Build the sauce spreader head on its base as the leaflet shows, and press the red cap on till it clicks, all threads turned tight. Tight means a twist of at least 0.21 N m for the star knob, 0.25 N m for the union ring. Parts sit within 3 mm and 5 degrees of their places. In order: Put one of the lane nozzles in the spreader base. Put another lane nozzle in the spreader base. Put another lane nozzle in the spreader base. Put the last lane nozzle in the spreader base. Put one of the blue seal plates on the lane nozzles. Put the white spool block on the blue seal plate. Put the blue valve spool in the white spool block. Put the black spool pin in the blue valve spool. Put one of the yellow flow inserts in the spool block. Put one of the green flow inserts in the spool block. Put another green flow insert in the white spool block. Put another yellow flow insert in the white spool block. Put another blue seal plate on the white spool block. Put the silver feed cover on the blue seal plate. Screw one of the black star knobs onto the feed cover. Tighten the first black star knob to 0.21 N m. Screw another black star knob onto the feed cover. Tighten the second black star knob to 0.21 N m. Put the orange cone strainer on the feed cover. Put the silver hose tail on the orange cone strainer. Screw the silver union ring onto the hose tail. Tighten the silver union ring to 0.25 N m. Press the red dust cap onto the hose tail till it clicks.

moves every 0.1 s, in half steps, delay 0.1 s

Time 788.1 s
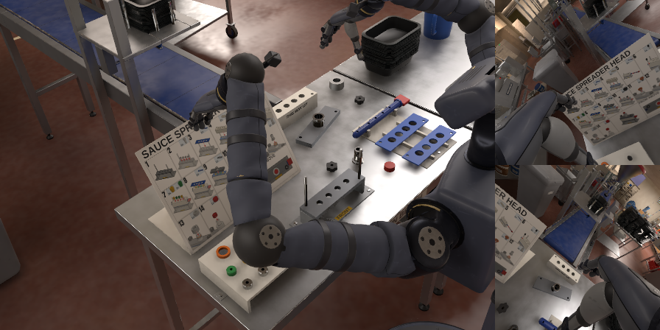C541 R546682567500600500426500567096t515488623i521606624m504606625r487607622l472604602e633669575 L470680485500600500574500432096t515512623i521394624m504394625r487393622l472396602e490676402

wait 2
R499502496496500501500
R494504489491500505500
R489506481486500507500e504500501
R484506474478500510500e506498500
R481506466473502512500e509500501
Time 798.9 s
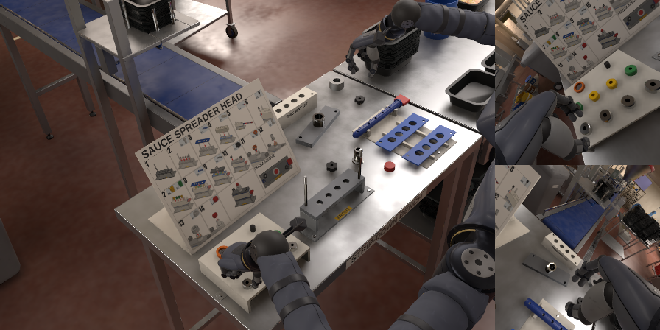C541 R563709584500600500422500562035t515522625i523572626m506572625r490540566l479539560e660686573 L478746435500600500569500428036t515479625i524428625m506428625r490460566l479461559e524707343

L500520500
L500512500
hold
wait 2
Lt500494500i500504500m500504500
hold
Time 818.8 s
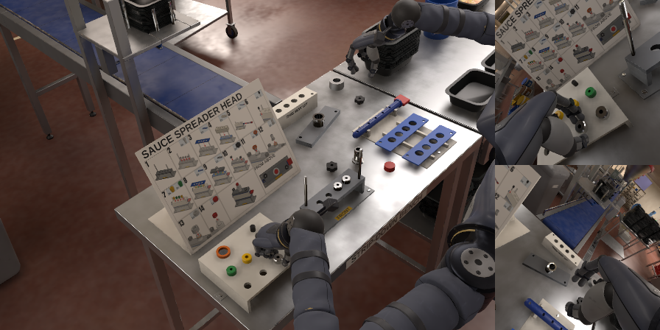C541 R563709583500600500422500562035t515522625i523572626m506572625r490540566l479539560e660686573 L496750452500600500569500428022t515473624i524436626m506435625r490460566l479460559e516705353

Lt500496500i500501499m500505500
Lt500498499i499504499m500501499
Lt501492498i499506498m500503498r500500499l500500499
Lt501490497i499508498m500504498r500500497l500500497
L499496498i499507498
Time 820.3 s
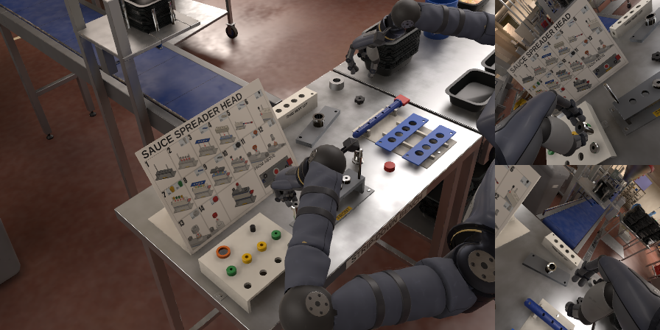C541 R563709583500600500422500562035t515522625i523572626m506572625r490540566l479539560e660686573 L510723471500600500569500428016t515470624i525440626m506438625r490459557l479459552e508689373

L560474582
L560482582t502486496i498507498r500499499
L558502583500500500500
L554522578
L543554559e504502575
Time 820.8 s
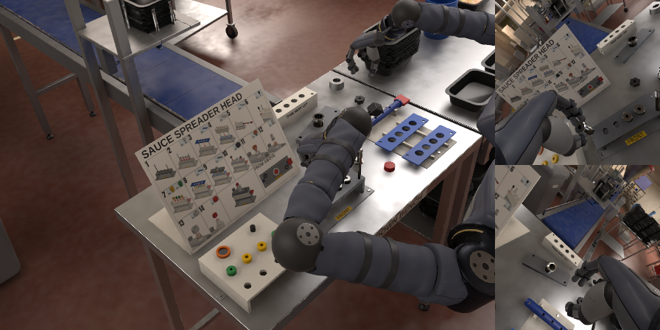C541 R563709583500600500422500562035t515522625i523572626m506572625r490540566l479539560e660686573 L525719494500600500569500428016t515470624i524439626m507438625r490458556l478459551e506679401

L529574538
L512572517
L503554503
L499532498
L499514498
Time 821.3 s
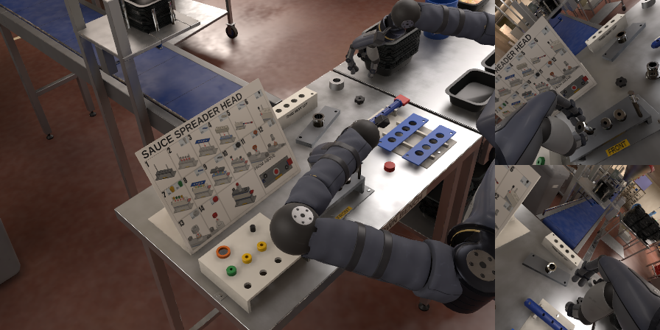C541 R563709583500600500422500562035t515522625i523572626m506572625r490540566l479539560e660686573 L531735501500600500569500428016t515470624i524439626m507438625r490458556l478459551e506684414

Lt503486496i498508497r500499499
hold
hold
L501504502
L501508504
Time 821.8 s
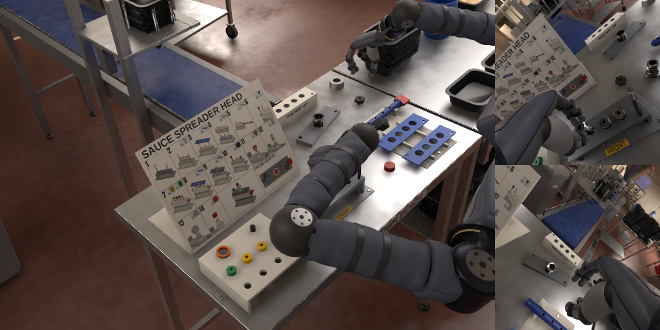C541 R563709583500600500422500562035t515522625i523572626m506572625r490540566l479539560e660686573 L531736501500600500569500428016t515470624i524439626m506438625r490457556l478459551e505685413

L501508502
L500506500
L499512498
L500522500
L500530500
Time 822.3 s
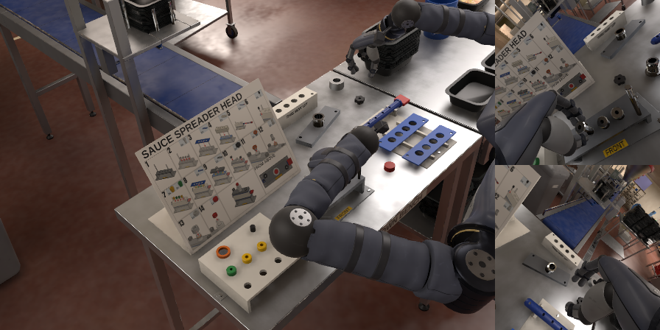C541 R563709584500600500422500562035t515522625i523572626m506572625r490540566l479539560e660686573 L531739501500600500569500428016t515470624i524439626m506438625r490457556l478459551e505686414

L500532500e497512503
L500526500e499506503
L502518499
L500512500
L500506500
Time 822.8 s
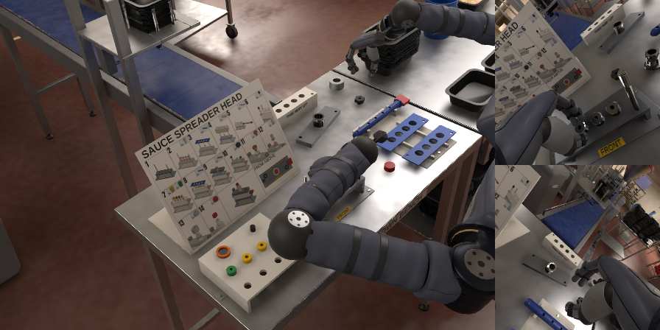C541 R563709583500600500422500562035t515522625i523572626m506572625r490540566l479539560e660686573 L531746501500600500569500428016t515470624i524439626m506438625r490457556l478459551e504689415

L500502500
hold
hold
R495484485500498500500 Lt501493498i499504499m500503499
R486472467500494500500 L500500500500498500500t500501500i500501500m500501500
R471472438500490500500 Lt500501500i500498500m500498500
